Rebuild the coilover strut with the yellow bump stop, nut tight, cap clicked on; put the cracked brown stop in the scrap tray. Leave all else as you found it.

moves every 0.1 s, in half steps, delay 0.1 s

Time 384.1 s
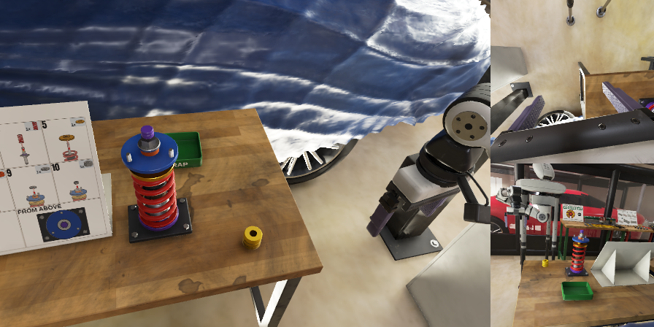C546 R580616334500600500408500461110e635573263

hold
R500494500
R500482500e500482500
R500464500e500464500
R500450500e500450500
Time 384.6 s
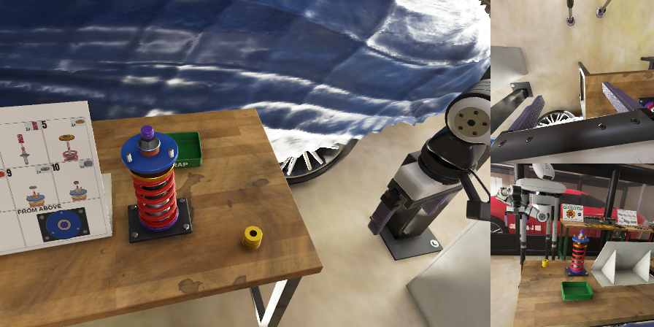C546 R580612334501600500408500461110e635570263

R500444500e498450501
R500448500e498452501
R500452500e500454500
R500458500e500456500
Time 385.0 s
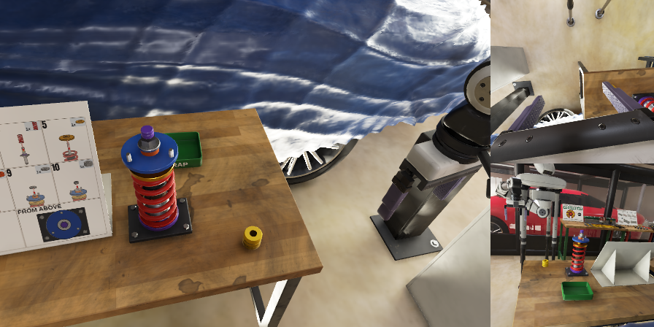C546 R580602334500600500408500461110e634560264

R500468500e502460499
hold
hold
hold
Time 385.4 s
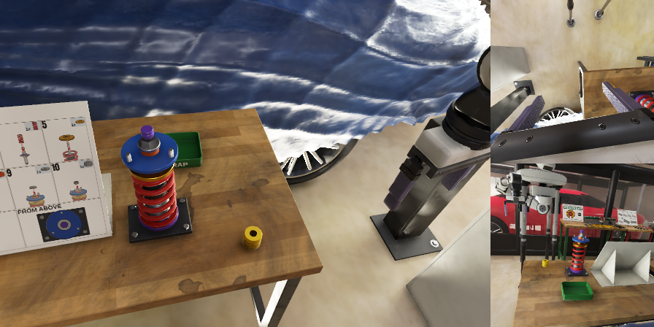C546 R580598334500600500408500461110e635555263

hold
hold
R496498501500500500496
R481492504500502500500
R460484510500506500488
